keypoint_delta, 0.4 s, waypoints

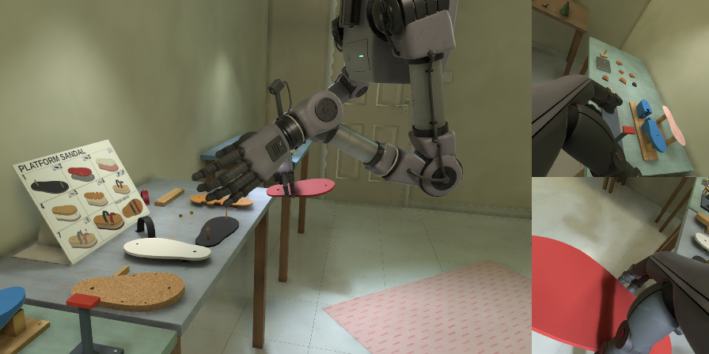R 106 427 1449, 21 96 16, -12 19 -97, 88, tips 15 -4 125, 25 101 126, 5 97 125, -12 43 55, -28 40 51. L -91 174 711, -86 45 25, 17 -20 96, 96, tips 15 12 123, 26 -105 124, 5 -106 125, -16 -106 122, -40 -102 103. Base. Camera 526, 1 26 97, 100 -3 0

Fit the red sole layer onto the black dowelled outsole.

R542509470420532442496485472t501536500i499480503m500481499r500500500l500500500 L500500500
